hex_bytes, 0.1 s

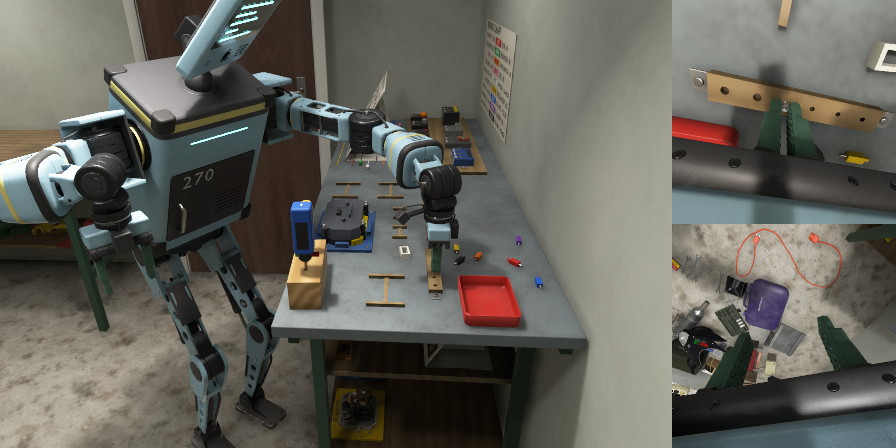R -417 506 816, 1 100 0, 79 0 61, 70. L 207 621 1016, 0 100 0, 11 0 99, 8. Base. Camera 650, -2 44 90, 100 4 0

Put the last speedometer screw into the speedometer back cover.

8008008008008008005D180080075A800800800FFF800800800
